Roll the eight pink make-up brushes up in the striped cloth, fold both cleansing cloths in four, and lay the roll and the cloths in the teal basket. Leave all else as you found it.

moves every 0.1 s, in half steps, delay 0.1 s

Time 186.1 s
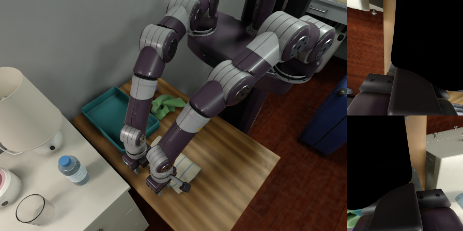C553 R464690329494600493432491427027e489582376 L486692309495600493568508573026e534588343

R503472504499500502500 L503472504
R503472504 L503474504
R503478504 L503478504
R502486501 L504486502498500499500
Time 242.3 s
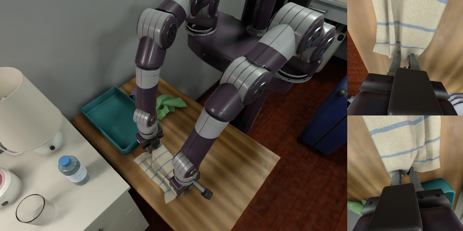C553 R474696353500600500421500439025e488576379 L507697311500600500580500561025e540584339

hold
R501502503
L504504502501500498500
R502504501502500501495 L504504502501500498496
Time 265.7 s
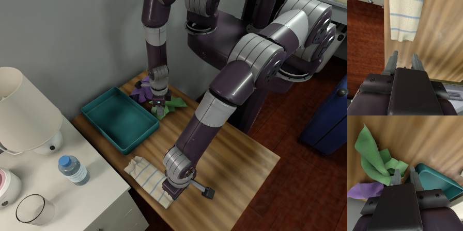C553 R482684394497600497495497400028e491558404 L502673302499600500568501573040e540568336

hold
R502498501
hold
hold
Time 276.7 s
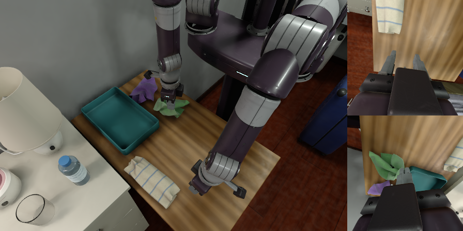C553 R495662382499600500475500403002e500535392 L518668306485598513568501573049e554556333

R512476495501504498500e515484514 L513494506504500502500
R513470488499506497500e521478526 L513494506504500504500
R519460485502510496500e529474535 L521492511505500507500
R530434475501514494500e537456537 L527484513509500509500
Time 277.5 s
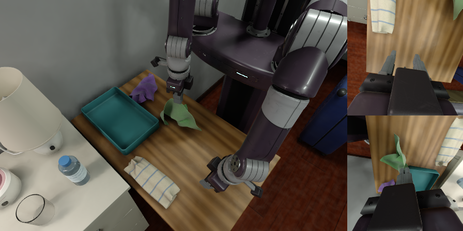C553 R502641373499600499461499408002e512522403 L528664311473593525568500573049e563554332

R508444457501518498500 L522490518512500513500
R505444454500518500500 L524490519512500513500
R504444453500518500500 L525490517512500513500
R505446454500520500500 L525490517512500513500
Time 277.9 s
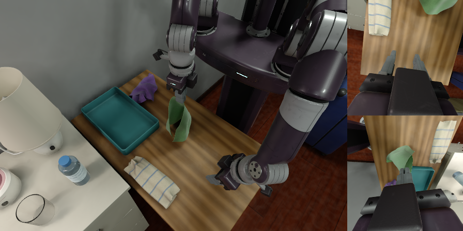C553 R504629363500600500449500414002e515519407 L533663314464588532568500573049e569554330

R505446454500520500500 L523490516512500513500
R505446455500518500500 L524490519512500513500
R503446454500518500500 L524488519513500513500
R504450457499518502500 L521488515512500511500
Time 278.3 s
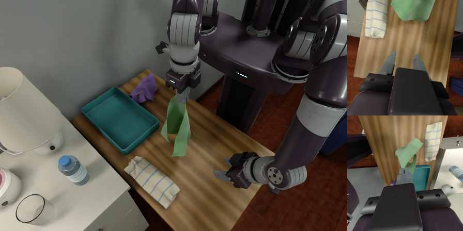C553 R505617353500600500437500422002e517519407 L538661318456581540568500574049e575554328

R503460468499514502500 L516492513509502509500
R503474481500508500500 L511496510506502505500
R501488494 L505496507
L500498504500500500500
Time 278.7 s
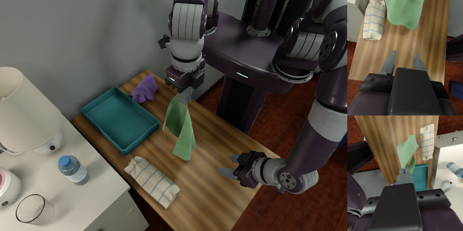C553 R506611347500600500432500427002e517520406 L541660319453576544568500573049e578555327

hold
L501498503
hold
hold
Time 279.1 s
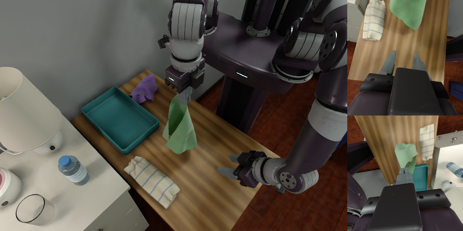C553 R506611347500600500432500426002e517520406 L541660319453577544568500573049e578555327

hold
hold
hold
L498498504
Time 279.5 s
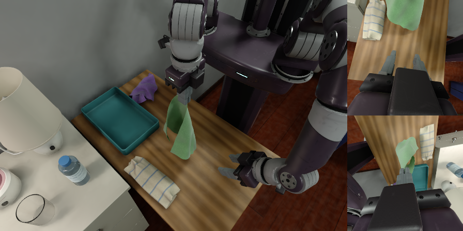C553 R506612347500600500432500426002e517520406 L541660319453577544568500573049e578555327

R497500505
hold
R500498504
hold
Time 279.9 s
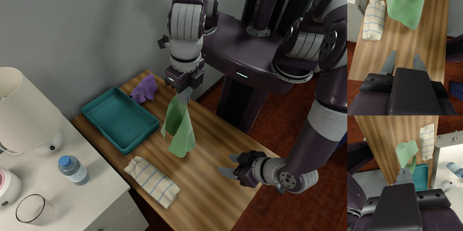C553 R505612348500600500432500426002e517520406 L540660319453577544568500573049e578555327

hold
hold
hold
hold
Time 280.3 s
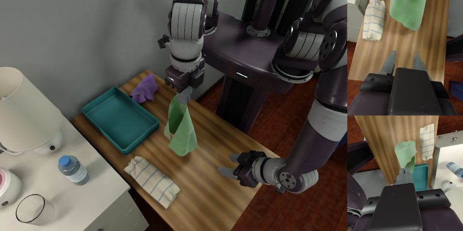C553 R505612348500600500432500426002e517520406 L540660319453577544568500573049e578555327

hold
hold
hold
hold
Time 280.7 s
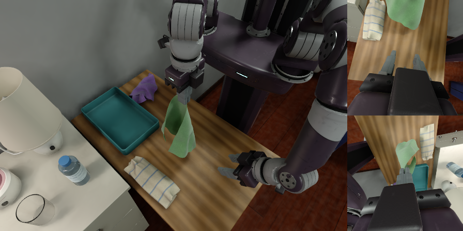C553 R505612348500600500432500426002e517520406 L540660319453577544568500573049e578555327

hold
hold
hold
hold
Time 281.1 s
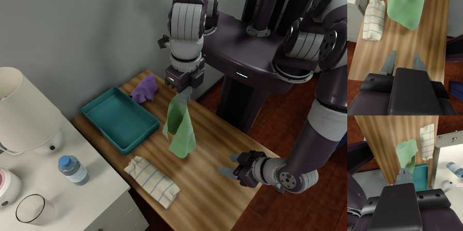C553 R505612348500600500432500426002e517520406 L540660319453577544568500573049e578555327

hold
hold
hold
hold
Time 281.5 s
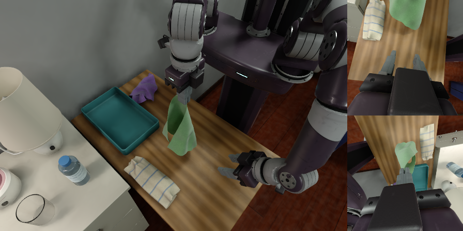C553 R505612348500600500432500426002e517520406 L540660319453577544568500573049e578555327

hold
hold
hold
hold
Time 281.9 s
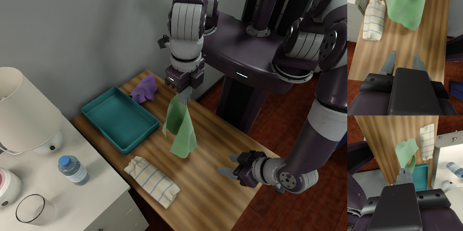C553 R505612348500600500432500426002e517520406 L540660319453577544568500573049e578555327

hold
hold
hold
hold
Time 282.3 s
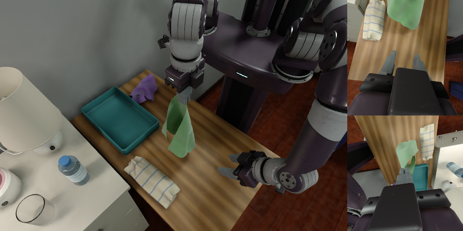C553 R505612348500600500432500426002e517520406 L540660319453577544568500573049e578555327

hold
hold
hold
hold
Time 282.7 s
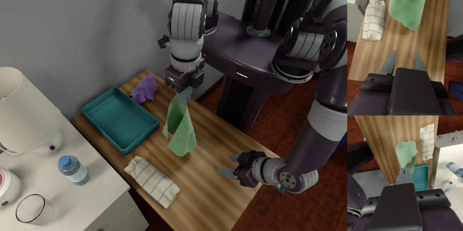C553 R505612348500600500432500426002e517520406 L540660319453577544568500573049e578555327

hold
hold
hold
hold
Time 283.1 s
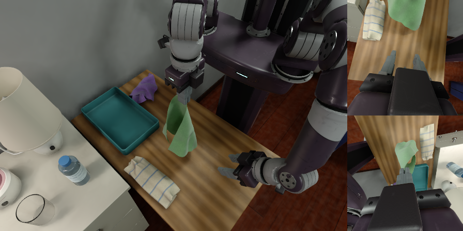C553 R505612348500600500432500426002e517520406 L540660319453577544568500573049e578555327

hold
hold
hold
hold
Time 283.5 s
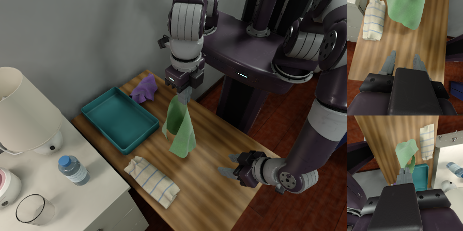C553 R505612348500600500432500426002e517520406 L540660319453577544568500573049e578555327

hold
hold
hold
R499498502500496500500 L499498506
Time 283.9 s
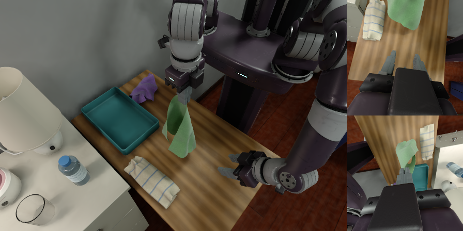C553 R505612348500600500432500426002e517520406 L540660319453577544568500573049e578555327

R499498502500490500500 L496496507
R500498504500480500500 L493496510
R500498504498472499500 L492494512
R500498504498470499500 L493494514
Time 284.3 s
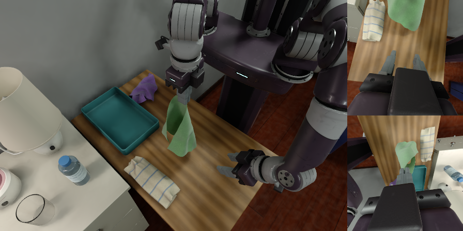C553 R505612348500600500443500418002e517520406 L539659321453577544568500573049e577555328

R501498503500470500500 L494494513499500502497
R501498503500470500500 L492494512
R501498503500470500500 L492494512
R498498504500470500500 L492496512502502501500
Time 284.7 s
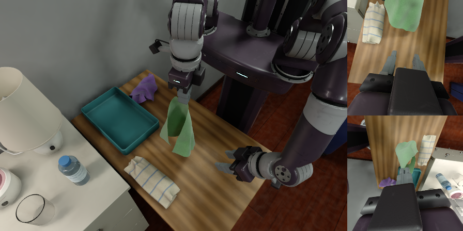C553 R506612348500600500463500407002e517520406 L538658323453576544568501573046e576553330

R498496504500468500500 L491494513
R501498503500468500500 L491494513499500502500
R501498503500470500500 L491494513499500502500
R500498504498470499500 L492494512
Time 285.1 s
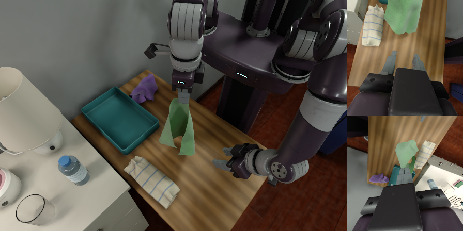C553 R506611347500600500486500401002e517520406 L536658325452576544569501573046e575553331

R500498504498470499500 L492494512500502500497
R501498503500470500500 L491494513
R499498502500470500500 L491494513499500502500
R498498504500468500500 L492494512
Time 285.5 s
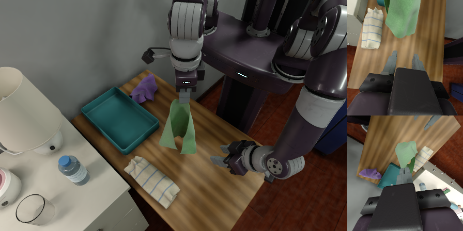C553 R505611347500600500509500400002e517519406 L534657327452576544569501572043e574552332

R500496504500468500500 L492494512
R501496503500470500500 L493494514
R501498503500470500500 L493494514501502503497
R501498503500470500500 L492494512
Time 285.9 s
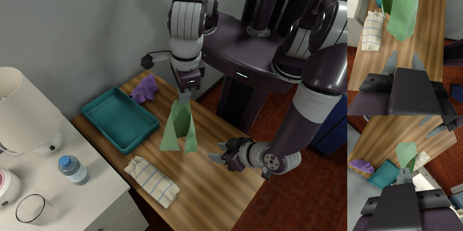C553 R505611348500600500532500405002e517519406 L532656330452575545570502572040e573551334

R501498503500470500500 L492496512
R499498502498470499500 L492496512
R498498504498470499500 L492494512
R500498504500470500500 L491494513
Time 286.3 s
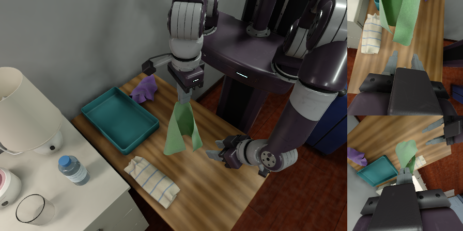C553 R505611348500600500555500416002e517519407 L530655332451575545570502572040e572550335

R501498503500470500500 L491494513499500502497
R501498503500468500500 L492494512
R501498503500468500500 L492494512
R501498503500470500500 L492494512500502500500
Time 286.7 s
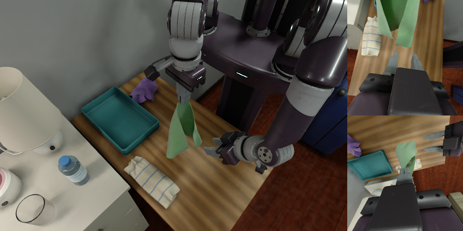C553 R506611348500600500571500429002e517519406 L528654334451575545570503572037e571549337

R500498504500470500500 L493494514
R500498504500470500500 L493494514
R501498503501470498500 L492494512499500502500
R499498502501476498500 L493496510
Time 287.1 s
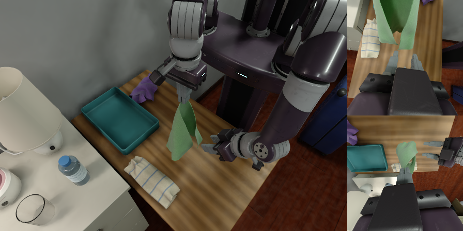C553 R506611348500600500585500447002e517519406 L527653336451575545570503571037e570549338

R499498502500484500500 L496496507
hold
hold
hold
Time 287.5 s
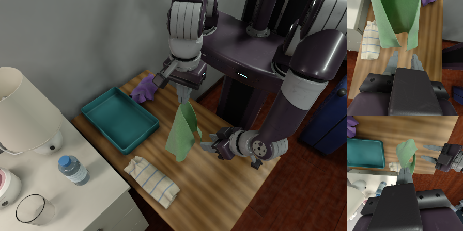C553 R505611347500600500588500453002e517519406 L526653336451575545570504571037e570548338

hold
hold
hold
hold
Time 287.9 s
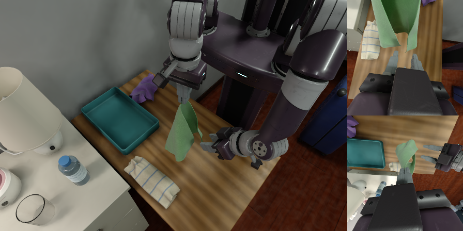C553 R505611347500600500588500453002e517519406 L526653336451575545570504571037e570548338

hold
hold
hold
hold
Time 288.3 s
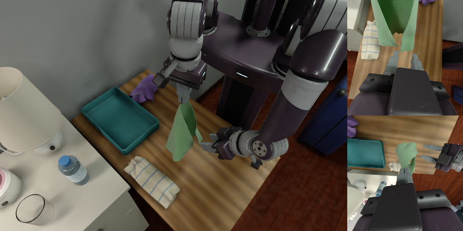C553 R505611347500600500588500453002e517519406 L526653336451575545570504571037e570548338

hold
hold
hold
hold
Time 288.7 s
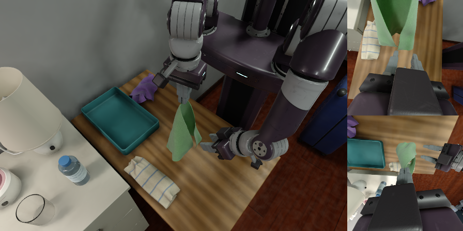C553 R505611347500600500588500453002e517519406 L526653336451575545570504571037e570548338

hold
hold
hold
hold
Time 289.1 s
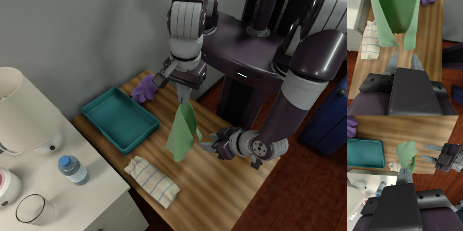C553 R505611347500600500588500453002e517519406 L526653336451575545570504571037e570548338

hold
hold
hold
hold
